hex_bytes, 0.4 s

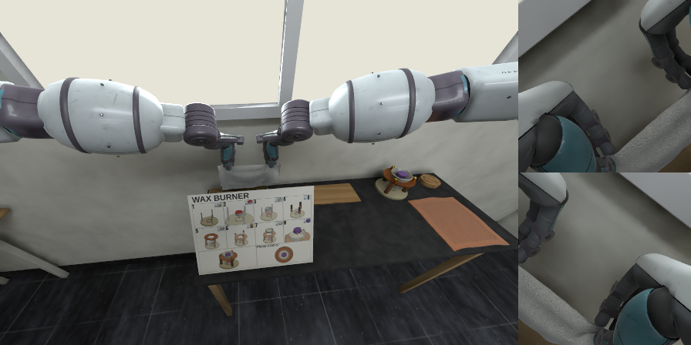R 47 423 525, 0 100 0, -25 0 97, 3, tips 22 51 151, 30 74 154, 6 73 153. L -117 421 509, -1 100 1, -7 0 -100, 0, tips 23 -51 151, 30 -71 154, 6 -69 153. Base. Head -5 42. Camera 693, 0 67 74, 100 0 0

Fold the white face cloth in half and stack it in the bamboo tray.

800800800800800800FFF800800800800800800800800800800800800800800800FFD8008008008008008008008008008169CF7FE800800
